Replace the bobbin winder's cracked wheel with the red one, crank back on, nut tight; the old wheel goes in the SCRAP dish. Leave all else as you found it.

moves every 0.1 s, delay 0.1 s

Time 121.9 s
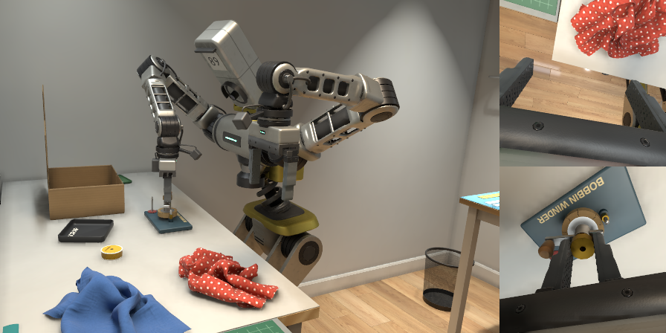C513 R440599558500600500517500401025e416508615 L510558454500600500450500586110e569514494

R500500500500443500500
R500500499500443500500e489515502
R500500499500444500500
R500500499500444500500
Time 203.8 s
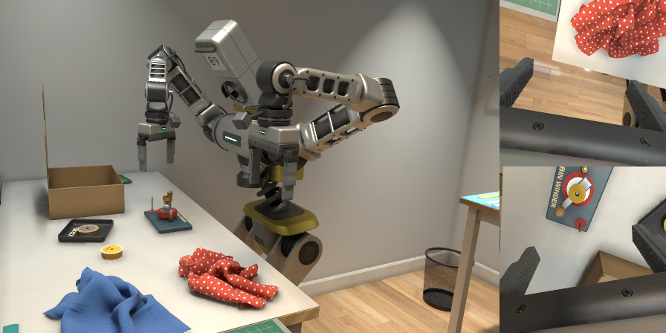C513 R431575563500600500452500412110e422498631 L510558454500600500450500586110e569514494

done
